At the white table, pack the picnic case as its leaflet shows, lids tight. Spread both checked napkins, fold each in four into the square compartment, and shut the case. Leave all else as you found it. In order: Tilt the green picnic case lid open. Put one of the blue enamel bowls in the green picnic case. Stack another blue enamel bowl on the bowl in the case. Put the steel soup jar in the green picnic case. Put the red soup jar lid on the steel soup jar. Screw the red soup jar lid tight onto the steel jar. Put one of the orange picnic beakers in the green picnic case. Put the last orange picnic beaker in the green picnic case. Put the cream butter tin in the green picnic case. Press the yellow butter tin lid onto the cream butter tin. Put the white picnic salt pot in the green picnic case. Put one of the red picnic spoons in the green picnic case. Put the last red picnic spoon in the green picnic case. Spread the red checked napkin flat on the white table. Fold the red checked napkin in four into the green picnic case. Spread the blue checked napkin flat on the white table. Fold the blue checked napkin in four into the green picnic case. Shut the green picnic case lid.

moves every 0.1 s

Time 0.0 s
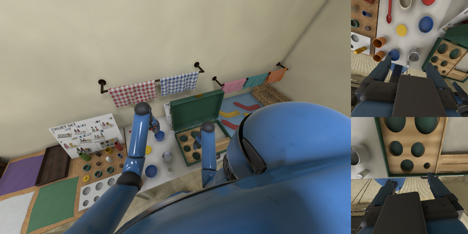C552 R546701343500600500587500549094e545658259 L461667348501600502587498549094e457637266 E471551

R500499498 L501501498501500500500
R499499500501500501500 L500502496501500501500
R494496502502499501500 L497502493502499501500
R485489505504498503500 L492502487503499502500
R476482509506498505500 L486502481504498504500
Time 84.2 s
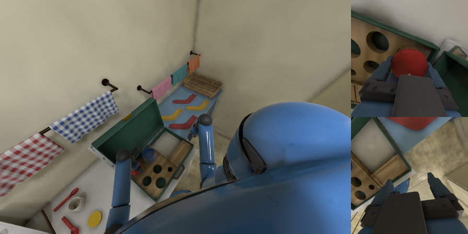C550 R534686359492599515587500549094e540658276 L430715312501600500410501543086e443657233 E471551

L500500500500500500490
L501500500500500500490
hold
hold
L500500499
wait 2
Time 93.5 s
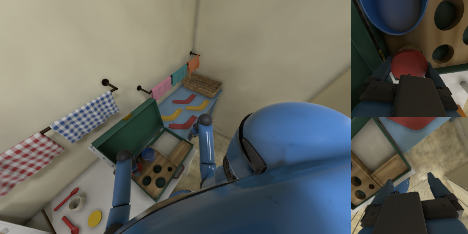C550 R533686360492599515587500549094e539658277 L430717314500600501553501415087e442657235 E471551

L499518498499506500500
L499518498
L499518498499506500500
hold
L499518498499506500500
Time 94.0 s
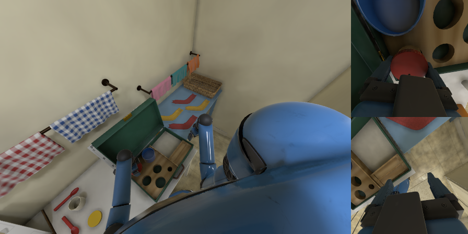C550 R533686360492598515587500549094e539658277 L430717314500600501550501413087e442657235 E471551

L499519498
L499518498499506500500
L499518498
L499519498500506500500
L499519498500506500500
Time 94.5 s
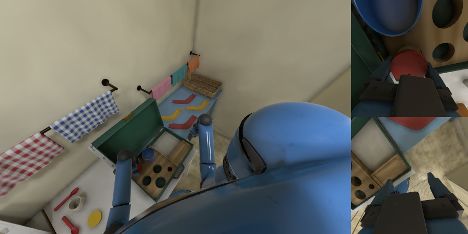C550 R533686360492598515587500549094e539658277 L430717314500600501548501412087e442657235 E471551

L499519498500506500500
L499519498500506500500
L499519498499506500500
L499519498499507500500
L499519498500508500500
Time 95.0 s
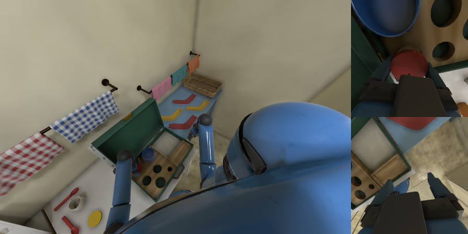C550 R533686360492598515587500549094e539658277 L430717314500600500545500410087e442657235 E471551

L499519498500508500500
hold
hold
L498502502500500500500
hold
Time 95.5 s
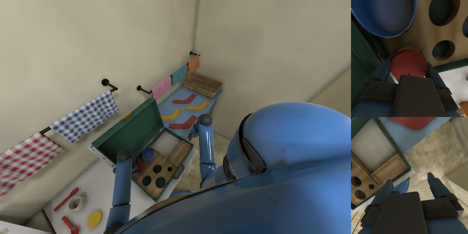C550 R533686360492598515587500549094e539658277 L430717314500600500542500409087e442657235 E471551

hold
hold
L500500500500500500500
hold
hold
